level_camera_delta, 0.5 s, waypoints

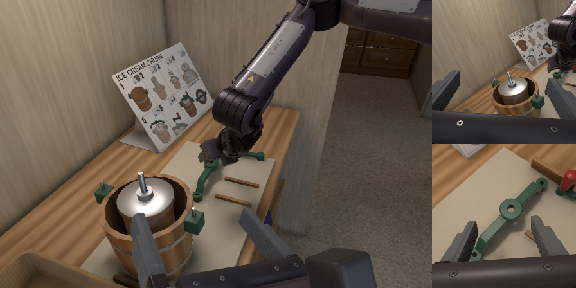R -15 481 658, -29 71 64, 91 0 41, 68. L -21 233 199, -43 7 90, 85 36 38, 110. Camera 615, -1 56 83, 100 2 0

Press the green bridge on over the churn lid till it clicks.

R502528517501512500500 L500500500500500500500
